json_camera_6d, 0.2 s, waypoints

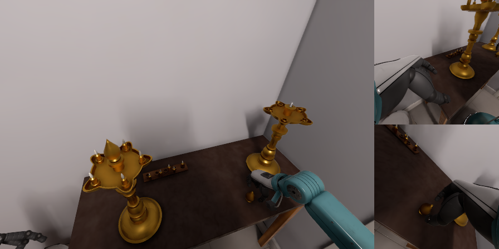R 263 261 614, 0 79 62, -31 -58 75, 31, tips 15 14 124, 15 78 126, 6 43 74. L -392 334 389, 67 57 48, 5 61 -79, 48, tips 15 -4 125, 15 -90 126, 6 -44 74. Base. Head -18 38. Camera 651, 0 -79 -62
{"right": {"position": [0.263, 0.261, 0.614], "rotation": [-0.951, 0.192, -0.240, -0.308, -0.585, 0.750], "gripper": 0.031, "thumb": [0.015, 0.014, 0.124], "index": [0.015, 0.078, 0.126], "middle": [0.006, 0.043, 0.074]}, "left": {"position": [-0.392, 0.334, 0.389], "rotation": [0.742, -0.550, -0.384, 0.045, 0.612, -0.790], "gripper": 0.048, "thumb": [0.015, -0.004, 0.125], "index": [0.015, -0.090, 0.126], "middle": [0.006, -0.044, 0.074]}, "base": [0.000, 0.000, 0.000], "head": [-0.313, 0.663]}

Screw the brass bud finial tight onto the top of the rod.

{"right": {"position": [0.258, 0.279, 0.631], "rotation": [-0.952, 0.192, -0.240, -0.308, -0.586, 0.750], "gripper": 0.026, "thumb": [0.015, 0.018, 0.124], "index": [0.015, 0.073, 0.126], "middle": [0.006, 0.044, 0.073]}, "left": {"position": [-0.392, 0.333, 0.389], "rotation": [0.742, -0.550, -0.384, 0.045, 0.612, -0.790], "gripper": 0.048, "thumb": [0.015, -0.004, 0.125], "index": [0.015, -0.090, 0.126], "middle": [0.006, -0.044, 0.074]}, "base": [0.000, 0.000, 0.000], "head": [-0.312, 0.663]}
